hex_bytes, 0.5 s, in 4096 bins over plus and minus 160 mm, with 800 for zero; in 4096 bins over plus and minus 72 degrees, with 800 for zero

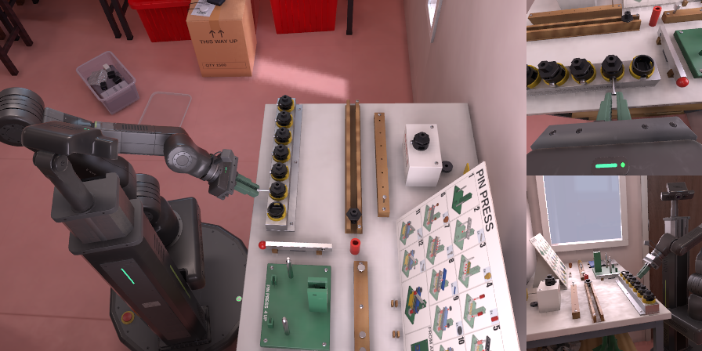R -146 1108 714, 71 70 -7, -9 0 -100, 9. Base. Camera 1155, -9 82 56, 99 11 0

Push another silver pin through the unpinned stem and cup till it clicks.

8C88088BD800800800FF4800800800
